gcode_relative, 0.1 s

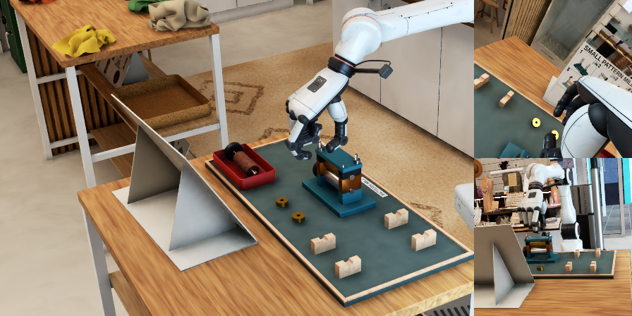R 628 177 164, -1 0 -100, 95 30 -1, 21, tips 24 37 154, 24 96 156, 9 61 104, -14 57 92, -31 57 82. Camera 970 1722 994, -9 -88 -46, -99 14 -8

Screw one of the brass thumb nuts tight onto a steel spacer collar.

G91 G1 X13.8 Y3.5 Z-13.7 A0.0 B0.0 C0.0 S21.3
